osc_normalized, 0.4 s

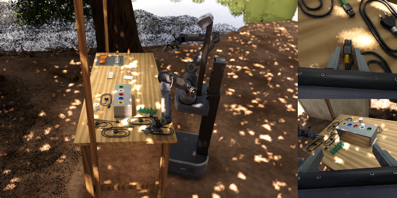R 308 -173 420, 50 76 -41, 79 -60 -13, 110. L 343 527 20, 69 -17 -71, -24 -97 0, 28. Base. Camera 60 1990 1246, 16 -83 -53, -98 -21 4

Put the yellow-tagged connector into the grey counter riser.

[-0.003, -0.004, 0.000, 0.000, 0.000, 0.000, -1.00, -0.002, -0.003, -0.023, 0.009, -0.004, -0.015, 1.00, 0.000, 0.000, 0.000]
